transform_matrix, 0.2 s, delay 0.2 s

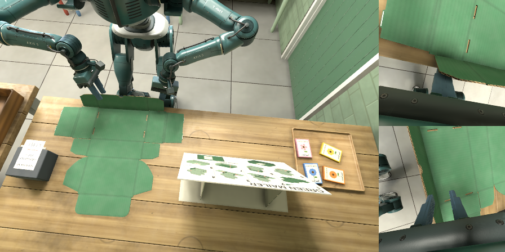R 410 -69 115, 29 22 -93, 95 -1 30, 31. L 383 169 24, 37 -24 -90, 0 -97 26, 0. Base. Camera 847 316 829, -40 -1 -91, -6 100 2
right matrix: -0.059 0.955 0.291 0.410 0.975 -0.008 0.222 -0.069 0.214 0.297 -0.931 0.115; gripper: 0.031
left matrix: 0.931 -0.004 0.366 0.383 0.091 -0.966 -0.240 0.169 0.354 0.257 -0.899 0.024; gripper: 0.000
base: 0.000 0.000 0.000

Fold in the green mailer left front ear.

right matrix: -0.081 0.928 0.363 0.388 0.978 0.004 0.206 -0.075 0.190 0.371 -0.909 0.072
left matrix: 0.931 -0.003 0.366 0.383 0.091 -0.967 -0.239 0.169 0.355 0.256 -0.899 0.024
